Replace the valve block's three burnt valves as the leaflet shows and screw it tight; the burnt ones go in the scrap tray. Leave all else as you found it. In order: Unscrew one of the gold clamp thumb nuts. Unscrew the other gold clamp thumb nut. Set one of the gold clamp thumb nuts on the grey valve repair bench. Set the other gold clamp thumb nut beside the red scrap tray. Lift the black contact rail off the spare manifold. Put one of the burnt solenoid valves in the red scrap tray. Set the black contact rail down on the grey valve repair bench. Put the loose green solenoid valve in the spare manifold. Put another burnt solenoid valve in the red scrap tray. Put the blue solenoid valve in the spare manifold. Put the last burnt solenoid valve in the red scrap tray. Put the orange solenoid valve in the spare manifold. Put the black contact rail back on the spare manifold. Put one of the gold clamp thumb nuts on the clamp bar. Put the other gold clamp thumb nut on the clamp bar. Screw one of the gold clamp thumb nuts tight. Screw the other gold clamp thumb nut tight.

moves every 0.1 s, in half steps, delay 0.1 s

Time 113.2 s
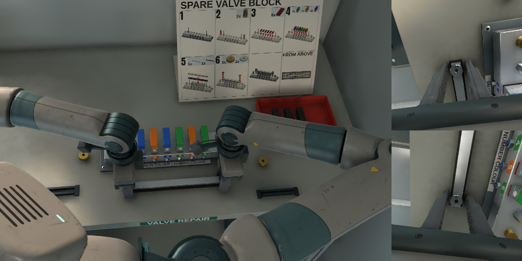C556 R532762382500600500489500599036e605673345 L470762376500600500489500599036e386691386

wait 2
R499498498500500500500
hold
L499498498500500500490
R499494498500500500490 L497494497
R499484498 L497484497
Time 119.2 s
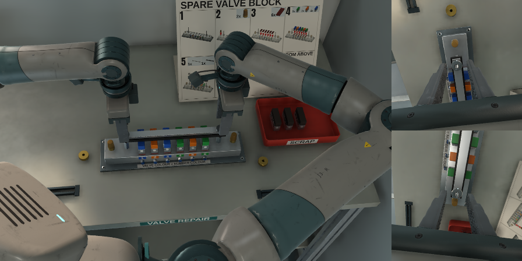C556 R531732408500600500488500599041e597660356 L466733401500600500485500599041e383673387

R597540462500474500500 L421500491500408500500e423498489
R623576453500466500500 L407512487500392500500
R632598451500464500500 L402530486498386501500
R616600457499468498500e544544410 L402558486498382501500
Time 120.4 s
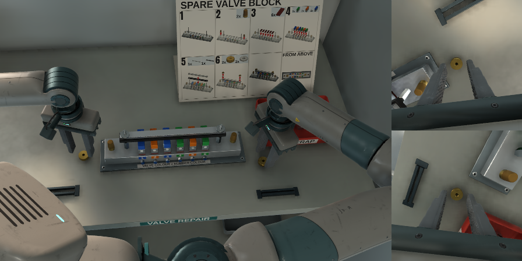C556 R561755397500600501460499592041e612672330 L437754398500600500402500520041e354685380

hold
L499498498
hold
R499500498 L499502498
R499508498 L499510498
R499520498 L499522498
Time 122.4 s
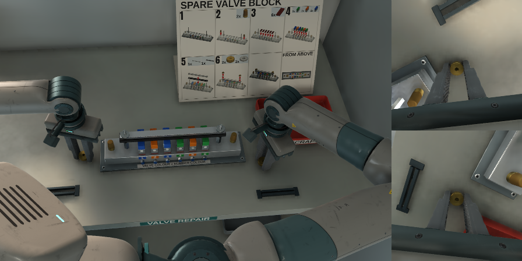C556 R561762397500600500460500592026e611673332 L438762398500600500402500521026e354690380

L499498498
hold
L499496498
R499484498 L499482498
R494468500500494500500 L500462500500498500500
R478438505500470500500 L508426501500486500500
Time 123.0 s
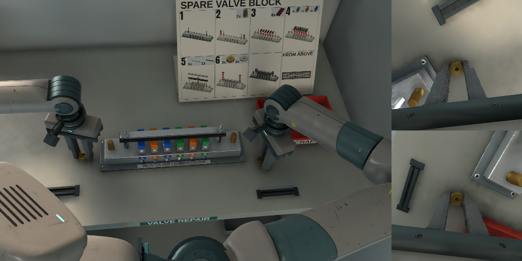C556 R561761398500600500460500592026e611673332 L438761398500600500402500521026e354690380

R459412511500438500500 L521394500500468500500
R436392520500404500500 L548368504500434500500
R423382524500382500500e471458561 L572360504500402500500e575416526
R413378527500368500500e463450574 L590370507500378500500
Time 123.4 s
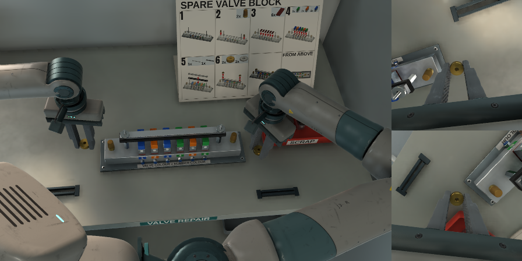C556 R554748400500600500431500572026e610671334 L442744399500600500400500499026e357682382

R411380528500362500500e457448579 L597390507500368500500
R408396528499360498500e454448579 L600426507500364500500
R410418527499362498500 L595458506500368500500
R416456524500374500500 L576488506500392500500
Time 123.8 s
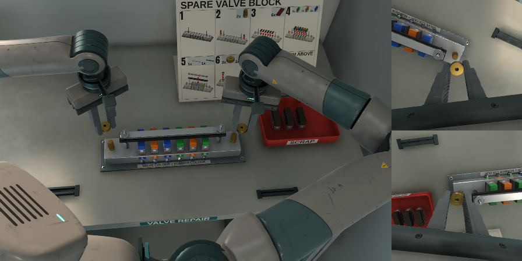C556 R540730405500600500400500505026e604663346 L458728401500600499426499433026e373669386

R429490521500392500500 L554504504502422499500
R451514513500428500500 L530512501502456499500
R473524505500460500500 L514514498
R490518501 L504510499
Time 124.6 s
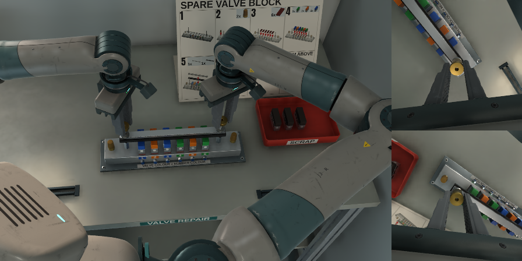C556 R529730408500600500415500447026e597661357 L467730402500600500462500407026e384669387

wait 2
L500500497
R499500498 L500502497
R499504498 L500506497
R499510498 L499508498
R499514498 L499514498
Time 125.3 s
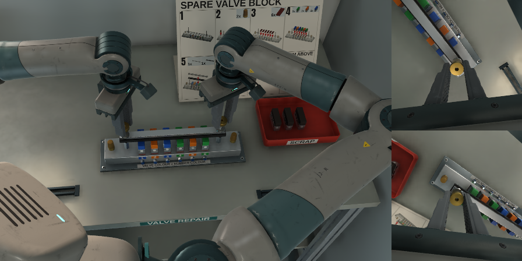C556 R529730408500600500415500447026e597661357 L467730402500600500462500408026e384670387

R499518498 L497516497
R499518498 L497518497
R499516498 L497516497
hold
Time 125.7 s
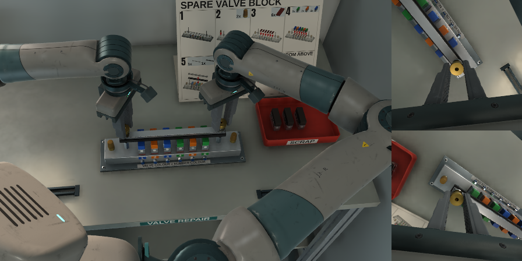C556 R529733408500600499415500447026e597662357 L467733402500600500462500408026e384672387

hold
R499500498
hold
hold
R499500498503548500500e498496501 L497500497500546500500
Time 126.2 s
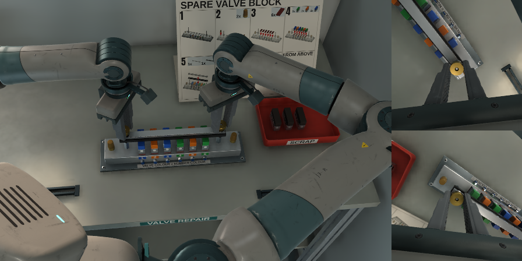C556 R529734408500600499415500447026e597663357 L467734402500600500462500408026e384672387

R499500498503594500500 L497500497500594500500
R499500498501634502500e499490498 L497500497500634500500
R499500498500648500500 L497500497500648500500e503502500
R499500498500652500500 L497500497500652500500
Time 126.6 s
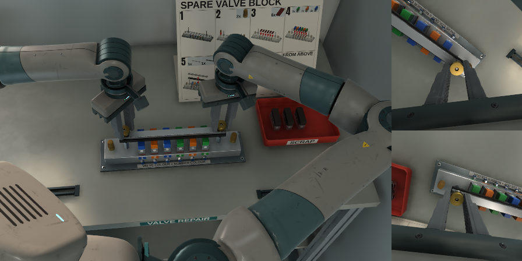C556 R529735408500600500401500483026e597662357 L467734402500600500430500429026e384672387

R499498498500654500500 L499500498500654500500
R499498498500654500500 L499500498500654500500
R499498498501654502500 L499500498500654500500e503502500
R499498498501654502500e500496500 L499500498500654500500
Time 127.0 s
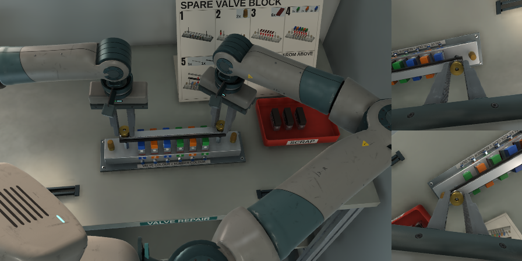C556 R529735408501600500423500563026e597661357 L467734402500600500400500506026e384673387

R499498498501654502500 L499500498500654500500
R499498498501654502500 L499500498500654500500
R499498498501654502500e498498501 L499500498500654500500
R499498498501654502500 L499500498500654500500
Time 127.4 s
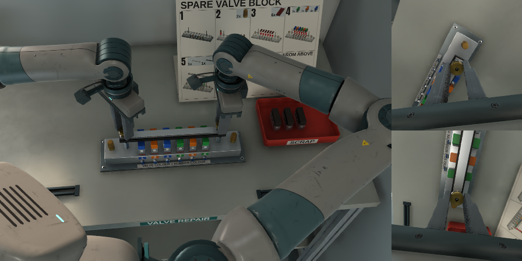C556 R529735408501600500497500600026e597660357 L467734402500600500439500579026e384673387

R499498498501654502500e497490500 L499500498500654500500
R499498498501654502500 L499500498500654500500e500500500
R499498498500654500500 L500500497500654500500
R499498498500654500500 L500500497500654500500
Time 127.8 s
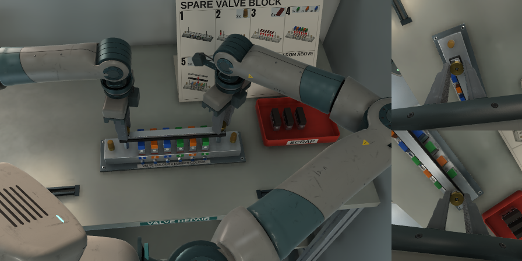C556 R529735408500600500574500568026e597659356 L467734402500600500520500598026e384673387

R499498498500654500500 L500500497500654500500
R499498498500654500500 L499500496500654500500
R499498498501654502500e498498501 L499500496500654500500e500500500
R499498498501654502500 L499500496500654500500
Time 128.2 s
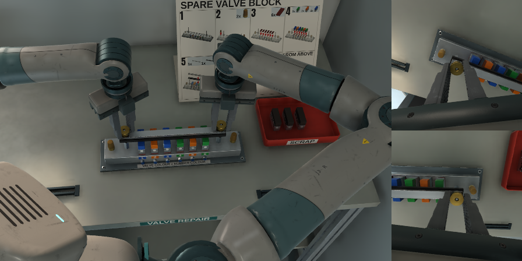C556 R529735408500600500599500489026e596659357 L467734402500600500587500549026e384673387

R499498498501654502500 L499500496500654500500
R499498498500654500500e497494503 L499500496500654500500
R499498498500654500500 L497500497500654500500
R499498498500650500500 L497500497500650500500
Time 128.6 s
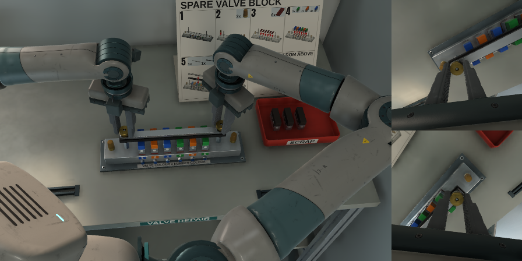C556 R529735408500600500557500418026e596658357 L467734402500600500594500467026e384673387

R499498498500616500500 L497500497500614500500
L497498497500568500500
R499498498500530500500
hold
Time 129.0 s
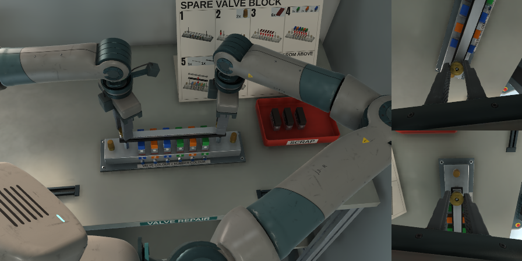C556 R529735408500600500491500400026e596658357 L467734402500600500552500414026e384674387

hold
hold
hold
R499498498500450500510e498494501 L497500497500452500510e503494503
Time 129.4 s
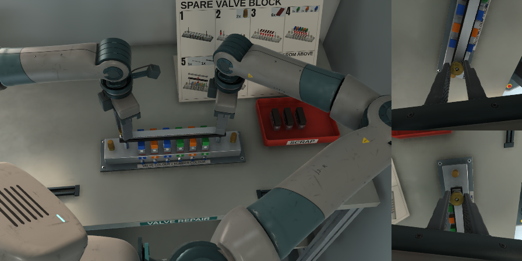C556 R529735408500600500487500401026e596658357 L467734402500600500548500412026e384674387

R499498498500404500500 L497500497500406500500
R499498498500364500500 L497498497500366500500
R497498497500352500500 L499498498500352500500
R499498496500348500500e501508502 L499498498500348500500
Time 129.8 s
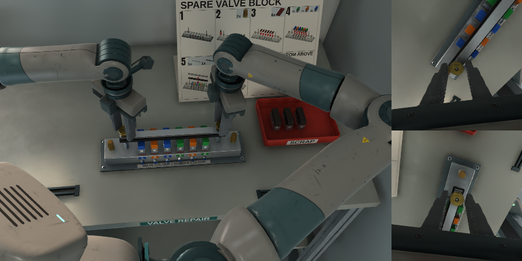C556 R529735408500600500536500407036e596658357 L467735402500600500584500446036e383673387

R499498496502346499500 L499498498500346500500
R500498497502346499500e500500500 L497498497500346500500e503496503
R499498498502346499500 L497498497500346500500
R499496498500346500500 L497498497500346500500
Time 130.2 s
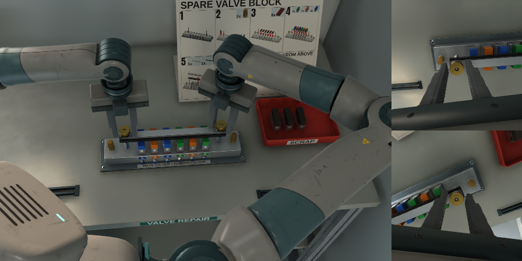C556 R530735408500600500594500466036e596659357 L467735402500600500596500528036e383674387

R499496498500346500500 L499496498500346500500
R499496498500346500500e500506503 L499498498500346500500
R499498498500346500500 L500498497500346500500
R497498497500346500500 L499498496500346500500
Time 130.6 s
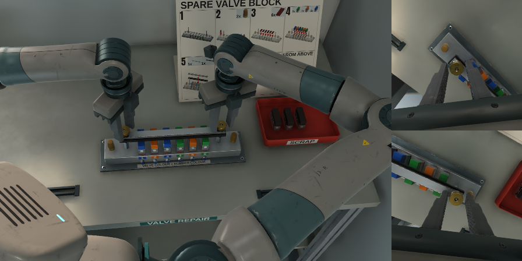C556 R530735408500600500587500549036e597660357 L467735402500600500542500591036e383673387

R497498497500346500500e497500503 L497498497500348500500e503498503
R497498497500346500500 L499498498500348500500
R497498497500346500500 L499498498500346500500
R499496498500348500500 L499498498500346500500
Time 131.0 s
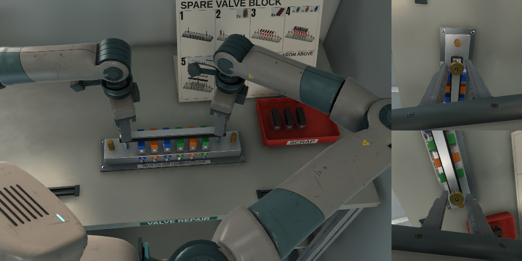C556 R529735408500600500520500598036e597660357 L467735402500600500459500591036e383673387

R499498498502348499500e497506505 L497498497500346500500e503498497
R499498498502346499500 L497498497500346500500
R497498497502346499500 L497498497500346500500
R497498497500346500500e497504505 L499498498500346500500
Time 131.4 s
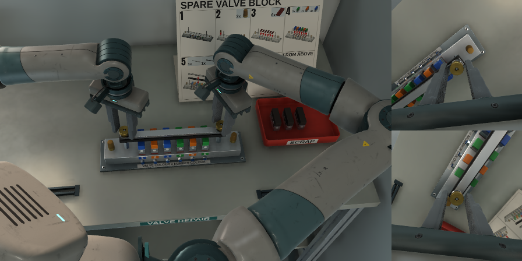C556 R529735408500600500440500580036e597661357 L467735402500600500404500529036e384673387

R499498498500346500500 L499498498500346500500
R499498498499346498500 L499498498502346499500
R499498498502346499500e497502503 L497500497502346499500e500500503
R497498497502350499500 L497498497502350499500
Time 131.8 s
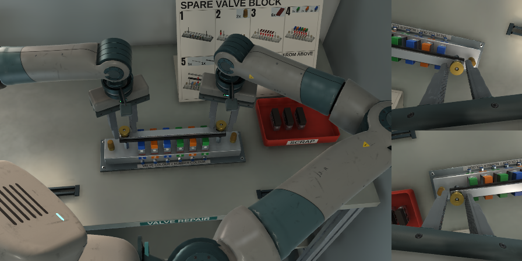C556 R529735408500600500400500506036e597662357 L467735402500600500416500446036e384673387

R497496497502386499500 L497498497500386500500
R499496496500432500500 L500496497500432500500
hold
R499498498
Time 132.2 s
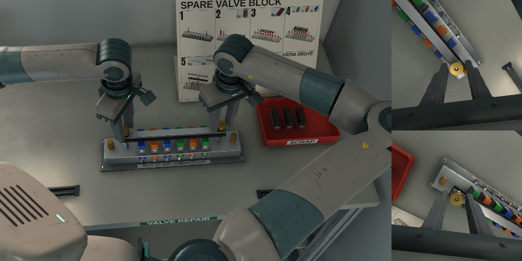C556 R529735408500600500414500449036e597662357 L467735402499600500461500408036e384672387

hold
hold
R499498498502548499481 L497498497502548499481
R499498498502594499500e495492504 L497500497499596498500
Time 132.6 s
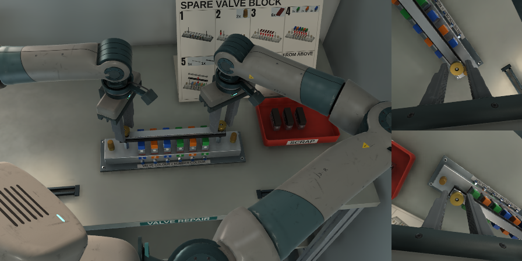C556 R529735408500600500415500448035e597662357 L467734402499600500462500408036e384672387

R499498498500634500500 L497500497499634498500
R499498498500648500500 L497500497500648500500e500498500
R499498498500652500500 L497500497500652500500
R499498498500654500500 L497500497500654500500
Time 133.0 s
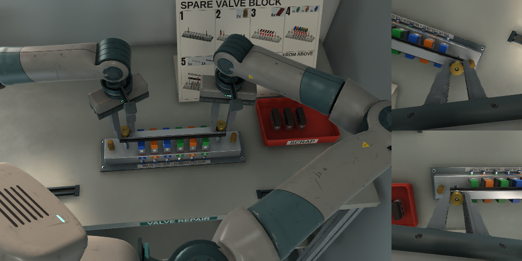C556 R529735408500600500401500515026e597661356 L467734402500600500411500454026e383673387

R499498498500654500500e497494503 L497500497500654500500
R499498498500654500500 L497500497500654500500
R499498498500654500500 L499500498500654500500
R499498498500654500500 L499500498500654500500e503500500
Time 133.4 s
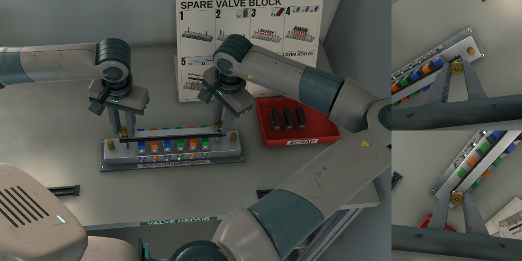C556 R529735408500600500447500585026e597661357 L467735402500600500407500537026e383673387

R499498498500654500500 L499500498500654500500
R499498498501654502500 L499500498500654500500
R499498498501654502500e498496501 L499500498500654500500
R499498498501654502500 L499500498502654499500
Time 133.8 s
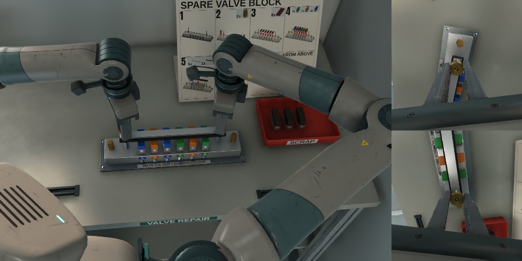C556 R529735408501600500529500596026e596660357 L467735402500600500467500594026e383673387

R499498498501654502500 L497500497502654499500
R499498498500654500500e498494501 L497500497502654499500
R499498498500654500500 L497500497500654500500e503498500
R499498498500654500500 L497500497501654502500
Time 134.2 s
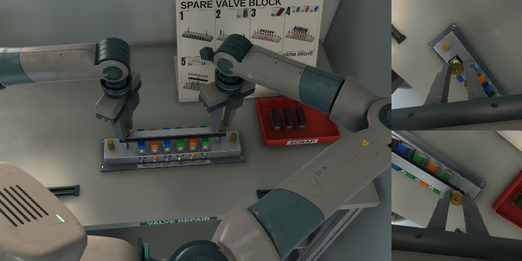C556 R529735408500600500591500541026e597660357 L467735402500600500550500587026e383674387

R499498498500654500500 L497500497501652502500
R499498498500654500500e498494501 L497500497501652502500
R499498498500654500500 L497500497500654500500
R499498498500654500500 L497500497500654500500
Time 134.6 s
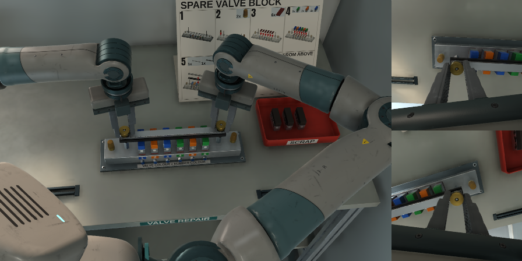C556 R529735408500600500591500458026e596659357 L467735402500600500598500520026e384673387

R499498498500654500500 L497500497500654500500e500498500
R499498498500654500500 L497500497500654500500
R499498498500650500500e498492501 L497500497500650500500
R499498498500614500500 L497500497500616500500
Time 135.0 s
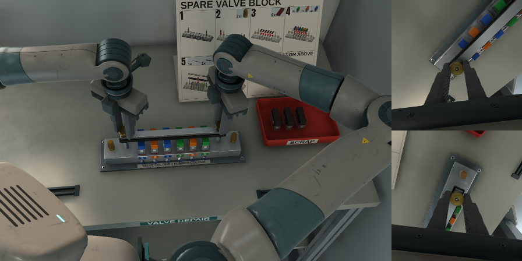C556 R529735408500600500527500404026e596658357 L467735402500600500579500439026e383673387

R499498498500568500500 L497500497500570500500
hold
hold
hold
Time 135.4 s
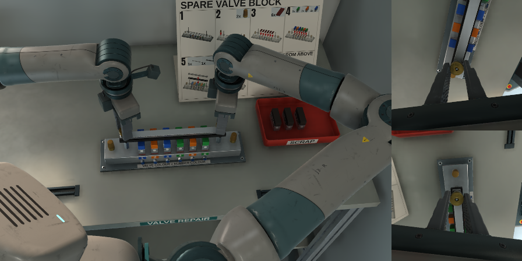C556 R529735408500600500488500401026e596657357 L467735402500600500548500412026e383673387

hold
R499498498502454499510 L497500497500454500510
R499498498502408499500 L497500497500408500500
R499498498500370500500e501506502 L497498497500370500500
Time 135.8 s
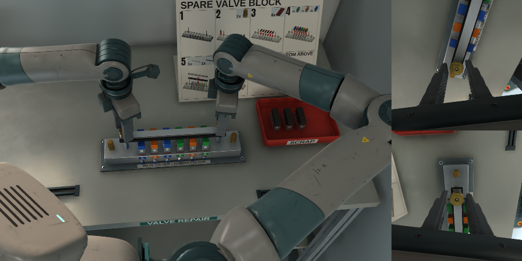C556 R529735408500600500498500400036e596657357 L467735402500600500557500418036e383673387

R497498497500358500500 L499496498500356500500
R499498496500354500500 L499496498500352500500
R499498496500352500500e498502501 L499498498500352500500e503498503
R499498498500352500500 L499498498500352500500
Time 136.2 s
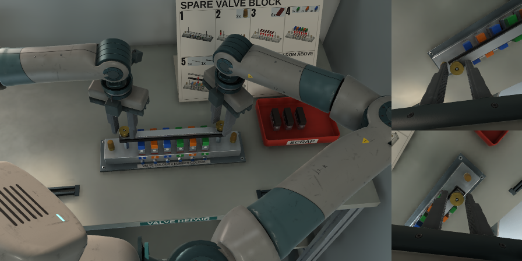C556 R529735408500600500569500428036e596659357 L467735402500600500598500482036e383674387

R499498498500352500500 L497498497500352500500
R499498498502352499500 L497498497500352500500
R499498498502352499500e498506504 L497498497500352500500
R499496498500352500500 L499498498500352500500
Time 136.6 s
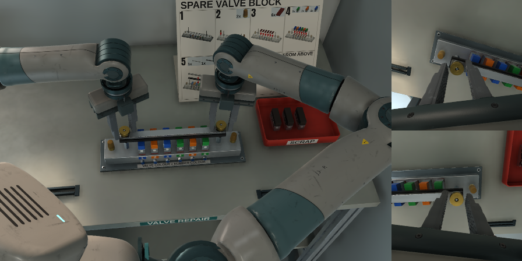C556 R529735408500600500600500502036e596659357 L467735402500600500580500560036e383673387

R497498497500352500500 L499498498500352500500
R497498497500350500500e498500501 L499498498500352500500e503498503
R497498497500350500500 L499498498500352500500
R499496498500352500500 L497498497500352500500
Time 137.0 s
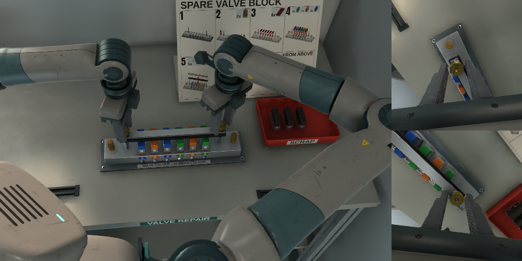C556 R529735408500600500566500575036e597660357 L467735402500600500510500599036e383674387

R499498496500352500500 L499498496500352500500
R500498497500352500500e498508504 L499498496500354500500e503498500
R499498498500352500500 L500498497500354500500
R499498498502352499500e495502507 L499498498500352500500
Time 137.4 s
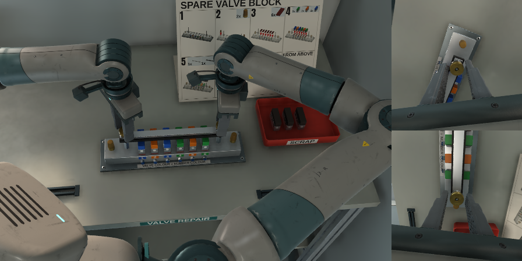C556 R530735408500600500490500599036e597661356 L467735402500600500434500575036e383673387

R497498497502352499500 L499500498500352500500
R497498497502350499500 L497500497500352500500
R499498498500350500500e497502503 L497498497502352499500e500500503
R499498498499352498500 L497498497502352499500
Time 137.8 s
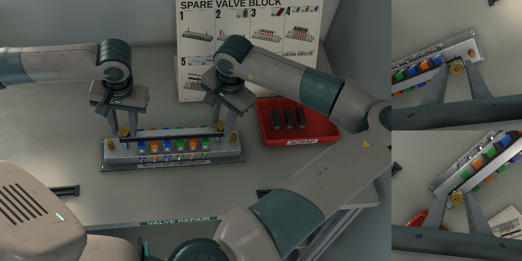C556 R529735408500600500420500560036e597661357 L467735402500600500400500503036e384673387

R499496498499352498500 L499496498502352499500
R497496497502352499500 L499498498499352498500
R497498497502352499500e498500501 L499498498499352498500e500498500
R500498497500354500500 L497498497499354498500
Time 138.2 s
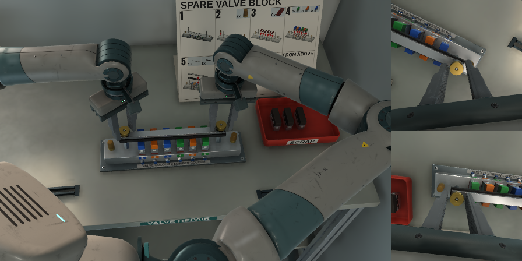C556 R529735408500600500402500481036e597662357 L467735402500600500430500429036e383673387

R499498498500384500500 L497498497500386500500
R499496498500428500500 L499498498500430500500
L499498498
hold
